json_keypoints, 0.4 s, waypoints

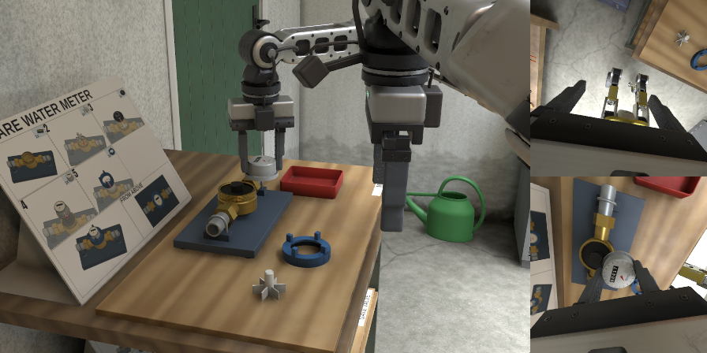R 494 -306 136, 1 -1 -100, -96 -27 0, 52. L 313 136 272, 0 0 -100, 0 -100 0, 110. Base. Camera 377 730 526, 10 -92 -37, -99 -10 -1
{"right": {"points": [493.1, -304.8, 255.8, 528.5, -295.7, 136.0, 459.2, -315.4, 135.7]}, "left": {"points": [313.2, 136.2, 391.8, 313.0, 71.1, 271.9, 313.1, 201.1, 271.8]}, "base": [0.0, 0.0, 0.000]}

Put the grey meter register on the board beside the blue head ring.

{"right": {"points": [421.4, -296.0, 205.0, 451.3, -287.8, 85.0, 391.7, -304.8, 85.0]}, "left": {"points": [312.9, 136.1, 391.9, 312.9, 71.0, 271.9, 313.0, 201.0, 271.9]}, "base": [-0.2, 0.0, 0.000]}
